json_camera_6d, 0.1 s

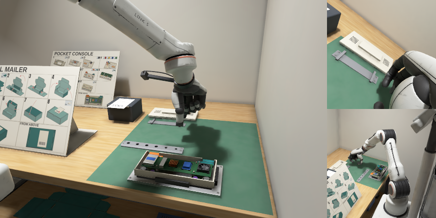R 74 47 840, 4 92 39, 30 -38 88, 22, tips 24 36 154, 24 97 157, 9 62 106, -14 57 93, -31 56 85. Base. Camera 1199, -4 -93 -36
{"arm": {"position": [0.074, 0.047, 0.840], "rotation": [-0.955, -0.079, 0.288, 0.295, -0.381, 0.876], "gripper": 0.022, "thumb": [0.024, 0.036, 0.154], "index": [0.024, 0.097, 0.157], "middle": [0.009, 0.062, 0.106], "ring": [-0.014, 0.057, 0.093], "little": [-0.031, 0.056, 0.085]}, "base": [0.000, 0.000, 0.000]}

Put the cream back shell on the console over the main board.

{"arm": {"position": [0.065, 0.029, 0.887], "rotation": [-0.955, -0.077, 0.286, 0.293, -0.389, 0.874], "gripper": 0.022, "thumb": [0.024, 0.036, 0.154], "index": [0.024, 0.097, 0.156], "middle": [0.009, 0.062, 0.105], "ring": [-0.014, 0.057, 0.093], "little": [-0.030, 0.056, 0.085]}, "base": [0.000, 0.000, 0.000]}
